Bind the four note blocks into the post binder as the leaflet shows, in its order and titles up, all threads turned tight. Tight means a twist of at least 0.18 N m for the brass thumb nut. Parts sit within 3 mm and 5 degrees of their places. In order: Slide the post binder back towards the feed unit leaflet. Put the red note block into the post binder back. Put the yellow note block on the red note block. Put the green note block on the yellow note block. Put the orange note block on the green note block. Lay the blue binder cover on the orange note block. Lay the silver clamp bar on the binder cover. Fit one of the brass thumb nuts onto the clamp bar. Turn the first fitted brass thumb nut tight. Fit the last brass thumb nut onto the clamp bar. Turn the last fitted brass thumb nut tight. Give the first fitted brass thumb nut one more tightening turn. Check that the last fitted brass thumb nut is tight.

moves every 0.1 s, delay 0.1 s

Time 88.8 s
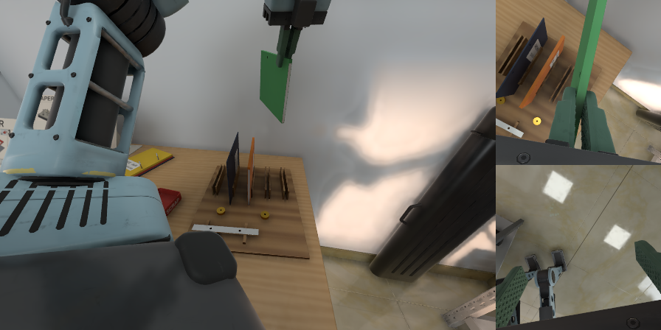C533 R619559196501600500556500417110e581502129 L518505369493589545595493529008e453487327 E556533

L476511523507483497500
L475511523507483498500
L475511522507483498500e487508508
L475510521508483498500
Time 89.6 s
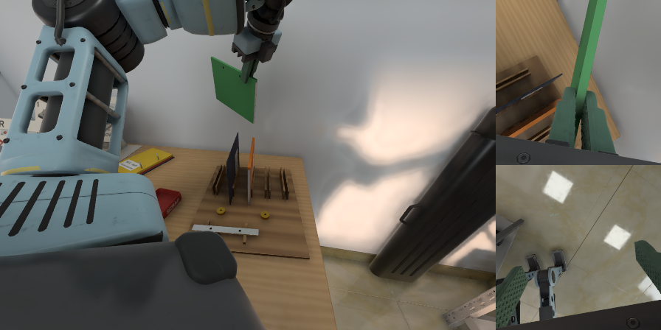C533 R619559196501600500556500417110e581502129 L497515387475580554570477567008e442492332 E556533

L472511518508484499500
L471511518509484498500e488503500
L470511516509484498500e488502499
L470511515509484499500e489504500
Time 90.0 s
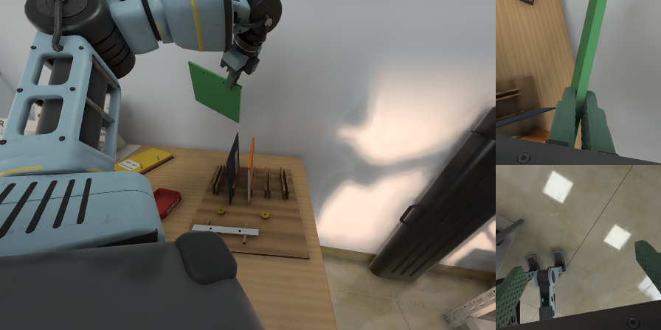C533 R619559196500600500556500417110e581502129 L482521396461574555548465581008e436495333 E556533

L470511515510484500500e492501498
L469511515510484500500e492500498
L469511513510485500500e491503501
L469512512510485500500e493501499
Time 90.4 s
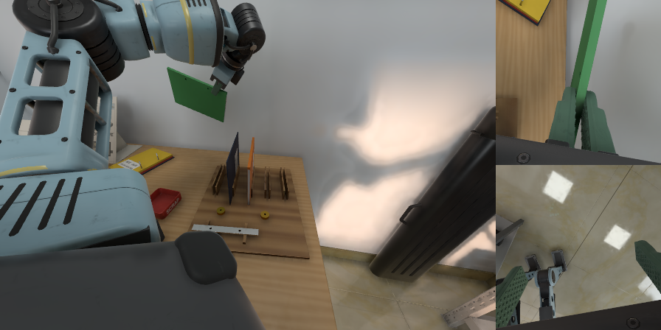C533 R619559196501600500556500417110e581502129 L468526403448566554527453584008e432496333 E556533

L469512512511485500500e495500498
L468510511511485500500e494503500
L468511510511485500500e493506502
L468512510511485501500e497502500
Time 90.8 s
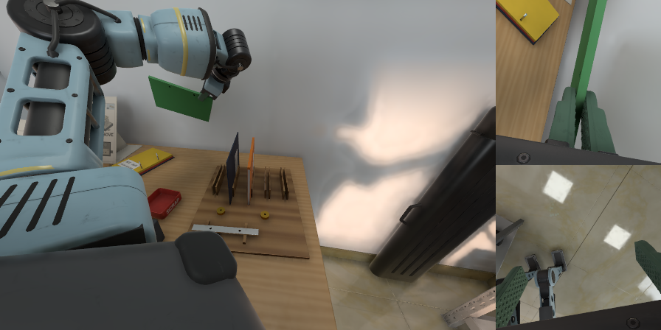C533 R619559196501600500556500417110e581502129 L454531408436558550507439579008e428497333 E556533

L468512509512486502500e499499499
L468511507512486502500e497502501
L468512506512486502500
L468513507512486502500
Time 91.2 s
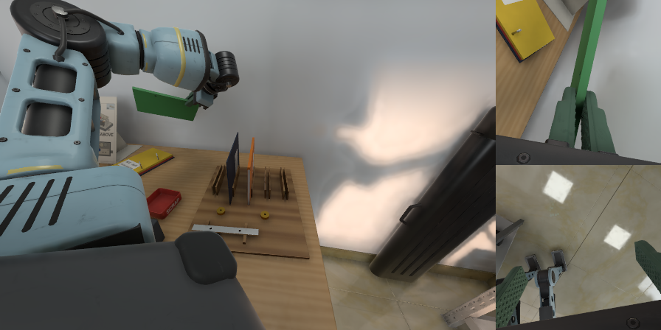C533 R619559196501600500556500417110e581502129 L442536411426550545493428569008e428498333 E556533

L468513506513487502500e499506504
L468512505513487503500e503501502
L469511504513488504500e503503503
L469512504514488504500
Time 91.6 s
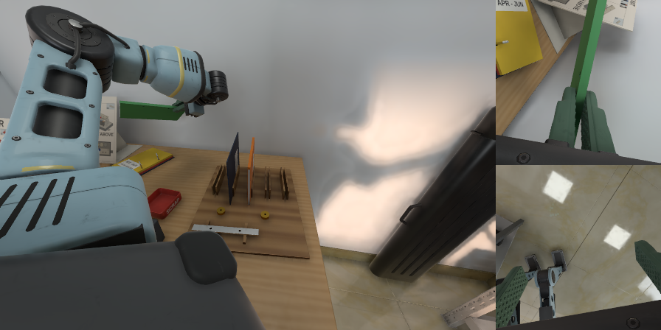C533 R619559196501600500556500417110e581502129 L427542413416539537483416551008e427500335 E556533

L469514503514488504500
L469512502514489505500
L470513501514489505500
L470513501514489505500
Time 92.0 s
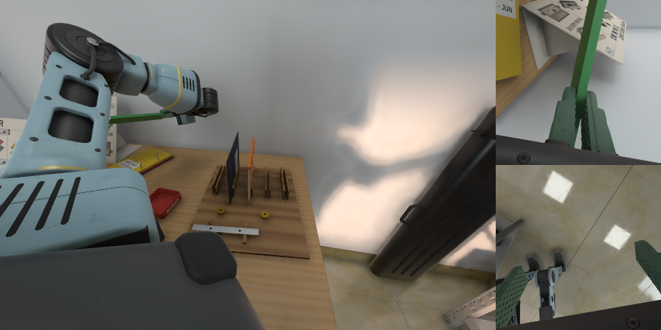C533 R619559196501600500556500417110e581502129 L412549415407526527481405526008e426506339 E556533

L471520501513489505500e508513511
L472529501512490505500e509519514
L478538501510492505500
L485546500507495503500
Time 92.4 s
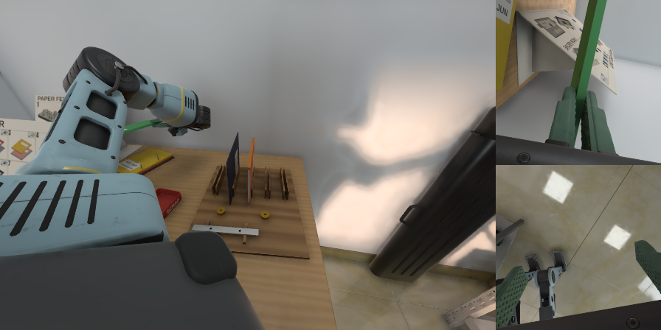C533 R619559196501600500556500417110e581502129 L400562415402515516485401505008e428516344 E556533

L493544500504497502500
L498535500501499501500
L500523500
hold
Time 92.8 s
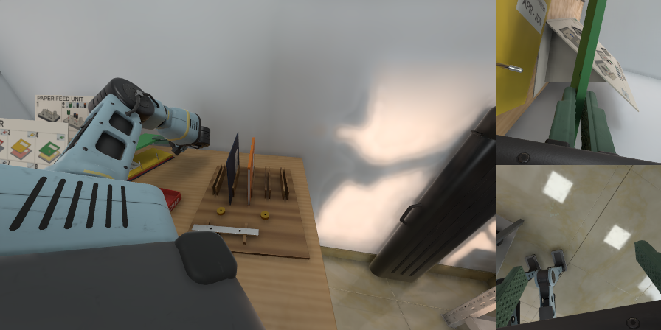C533 R619559196501600500556500417110e581502129 L398577415402514513486401501008e429526348 E556533

L500501500
hold
hold
L501507501500501501500
L502514503
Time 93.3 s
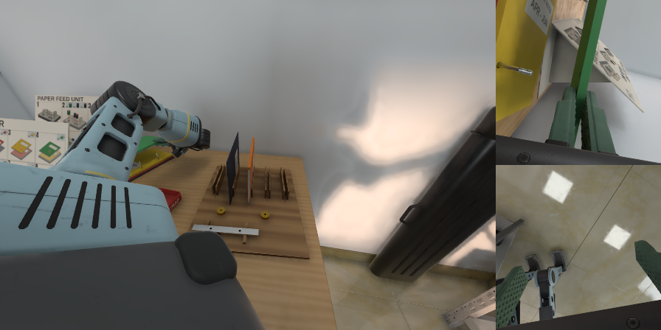C533 R619559196501600500556500417110e581502129 L398578415402514514486401501008e429527349 E556533

L501517505499501502500
L501516505
L502514504500501501500
L502512502
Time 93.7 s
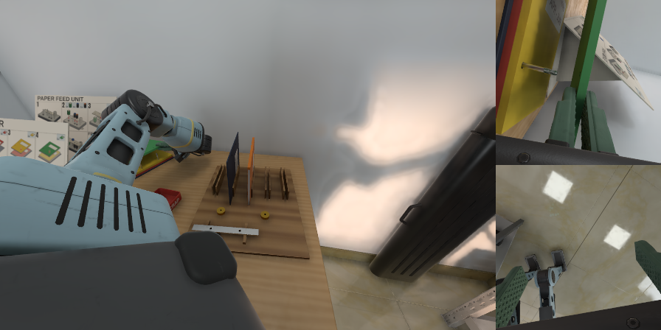C533 R619559196501600500556500417110e581502129 L399585417402513515488401502008e432532350 E556533

L500509501
L499506500
L499503500
L499502500
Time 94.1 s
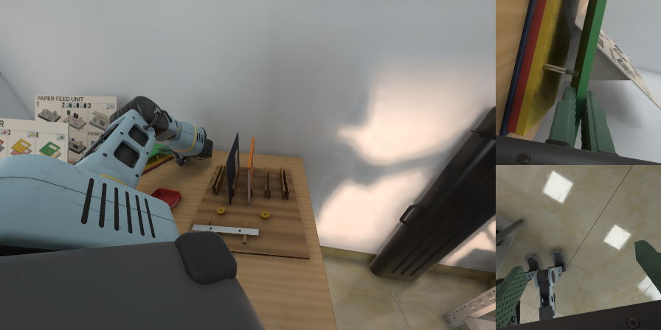C533 R619559196501600500556500417110e581502129 L399589418402513516488401502008e434535351 E556533

L499503500
L498504500
L498505500500500500500
L498505500500501499500
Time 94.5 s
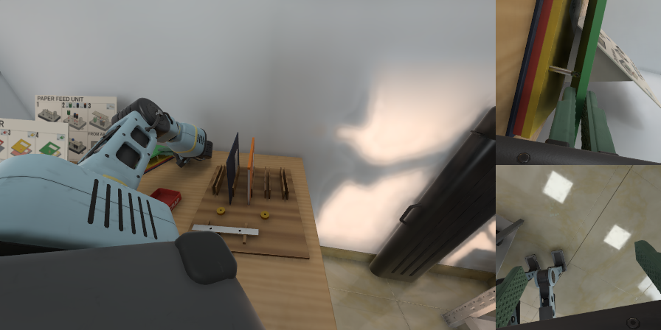C533 R619559196501600500556500417110e581502129 L398590418402512515488401502008e434536352 E556533

L499503501
hold
hold
L500500501500500499525
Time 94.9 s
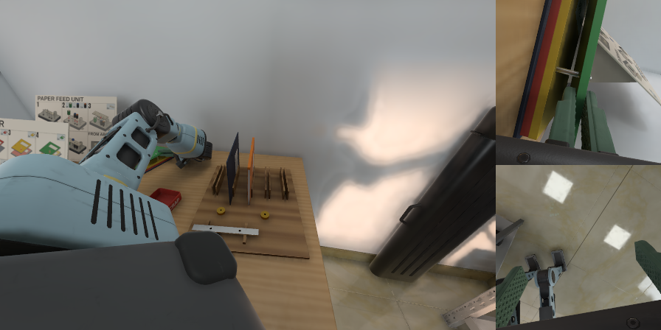C533 R619559196501600500556500417110e581502129 L398592418402514515487401502008e434537352 E556533

hold
hold
L500499500
L501499499
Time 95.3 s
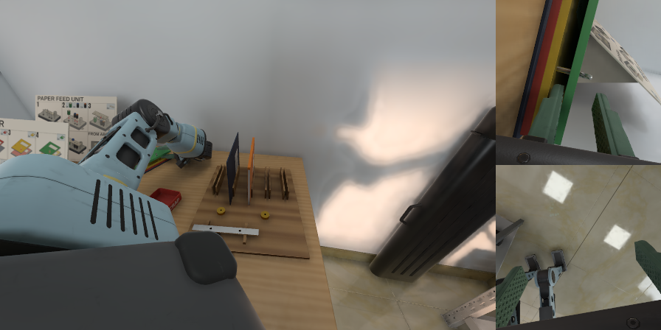C533 R619559196501600500556500417110e581502129 L398592418402514515486401502033e434536352 E556533

L507499496
L513499493
L516498492
L516498491
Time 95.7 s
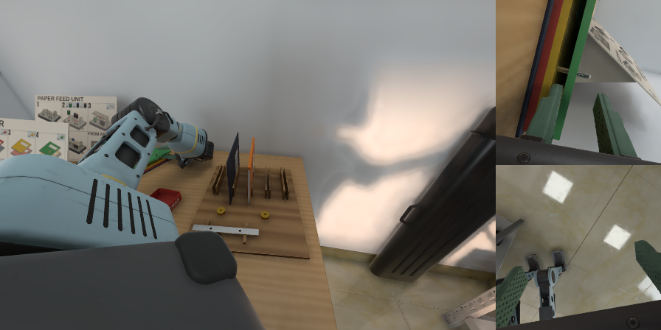C533 R619559196501600500556500417110e581502129 L401591416402514516486401502033e434535352 E556533

L516498491
L515499492
L509500495
hold
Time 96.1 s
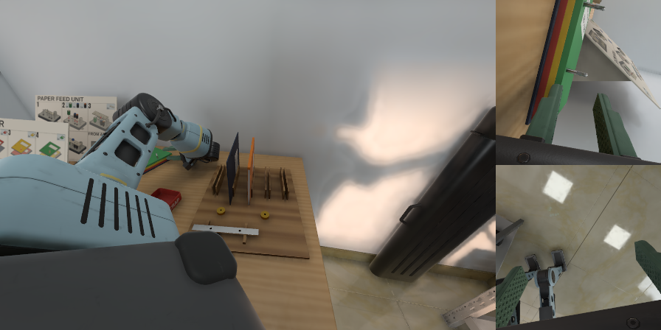C533 R619559196501600500556500417110e581502129 L409591413402515516486401502033e436533352 E556533

hold
hold
L500483500500500500523
L500465500e496475494
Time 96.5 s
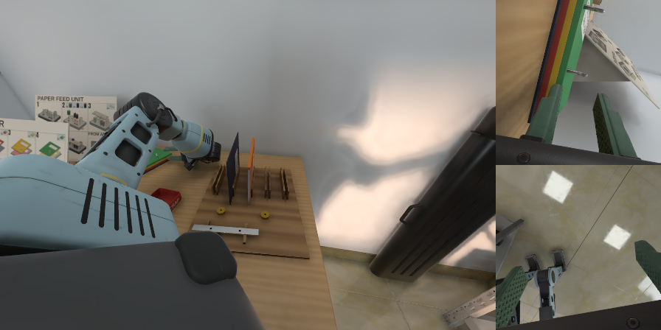C533 R619559196501600500556500417110e581502129 L409588412402514516486401502038e435531351 E556533

L501453500500500500500e498467491
L502448500499501500500e503461488
L507448498495502499500e504459485
L514452497492504497500e501462483
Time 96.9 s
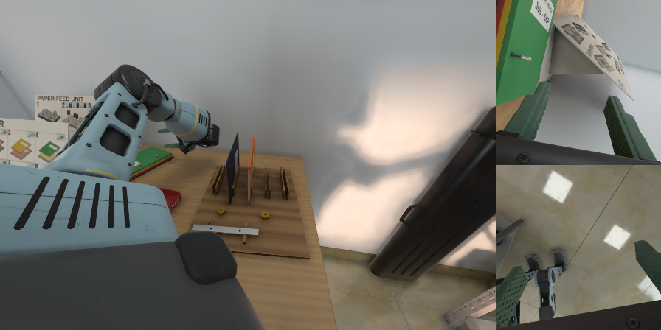C533 R619559196501600500556500417110e581502129 L409569412403515517485401504056e435519347 E556533

L520468496488506495500
L523484495486507494500
L525496495485508494500
L526502495485508494500
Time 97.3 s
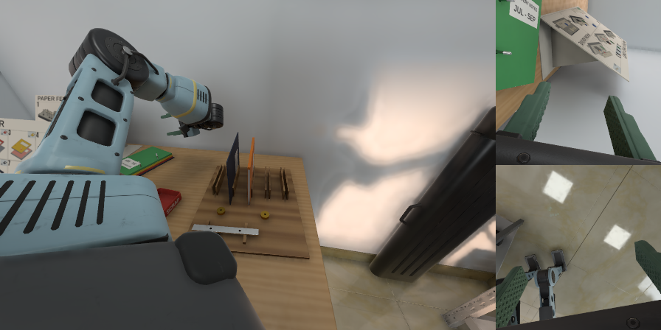C533 R619559196501600500556500417110e581502129 L419557411406527523479405524056e435506341 E556533

L526504494484508494500
L526503494485508494500
L525503494485509494500
L525503493485509494500
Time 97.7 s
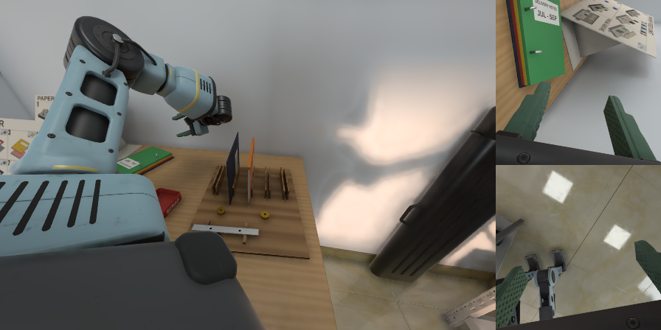C533 R619559196501600500556500417110e581502129 L431559408414543527475418551056e435502339 E556533

L525503492485510494500
L525502492486511494500
L525500492486511495500
L525500491486511496500
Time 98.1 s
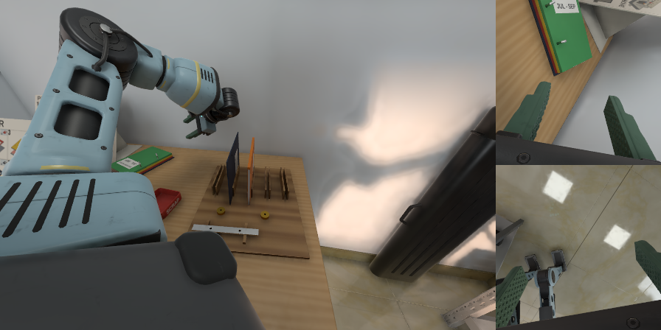C533 R619559196501600500556500417110e581502129 L443560404423556530479433571056e435500337 E556533

L525500490487512496500
L525499490488513496500
L524499490488514496500
L524498490488514496500
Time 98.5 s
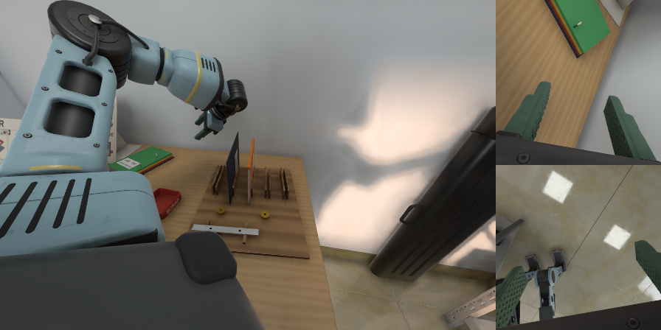C533 R619559196501600500556500417110e581502129 L453559400431565533490447584056e435499336 E556533

L523498489488514497500
L523498488489514497500
L523497488489515497500
L523497487489515498500
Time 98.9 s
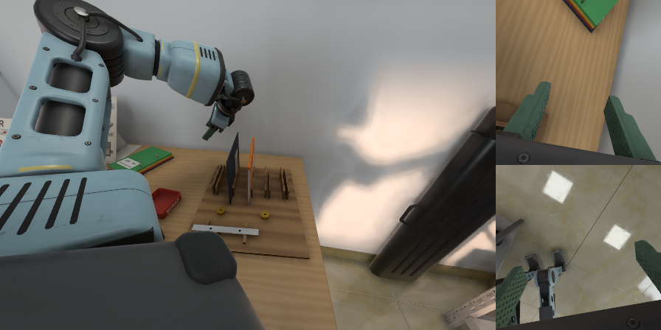C533 R619559196501600500556500417110e581502129 L463558395442574535507462592056e433497335 E556533

L522497487490516498500
L522497486491516498500
L521496486491516498500
L520495485491516499500
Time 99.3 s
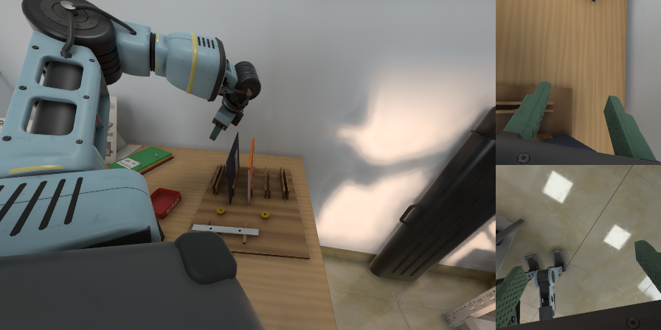C533 R619559196501600500556500417110e581502129 L474556389455581537533477592056e432496334 E556533

L520495485492517499500
L520496485493517499500
L519496484493517499500
L518495484493517499500
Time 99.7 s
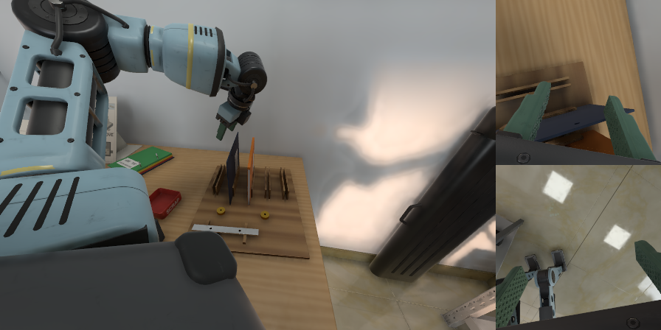C533 R619559196501600500556500417110e581502129 L483554382466586538555486582056e431496333 E556533

L518495484494517499500
L517496483494517500500
L517496482494518500500
L516495483495518500500
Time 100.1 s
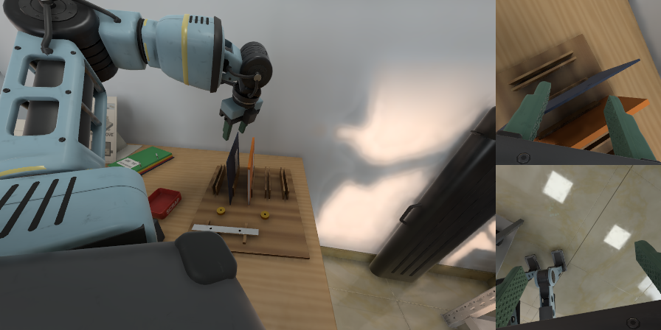C533 R619559196501600500556500417110e581502129 L489552375475589538573491568056e430495332 E556533

L515495482495518501500
L515496482496518501500
L515496481496518501500
L514496481496518501500
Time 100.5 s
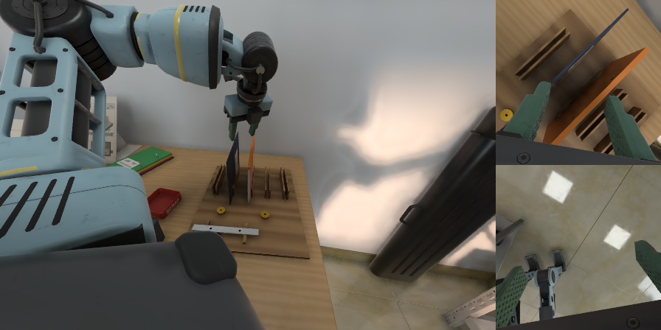C533 R619559196501600500556500417110e581502129 L496550367485591538589496545056e430495332 E556533

L513496481497518501500
L513496481497518501500
L513496481497519501500
L513497481497519501500
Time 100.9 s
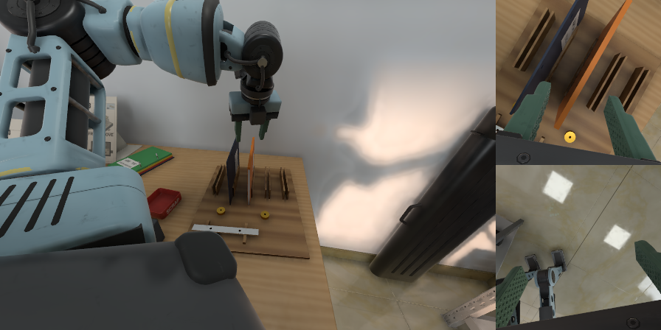C533 R619559196501600500556500417110e581502129 L503548358495593537599499515056e429495331 E556533

L512501480497518501500
L511506482497516501500
L508516488498511500500
L503523494499505500500
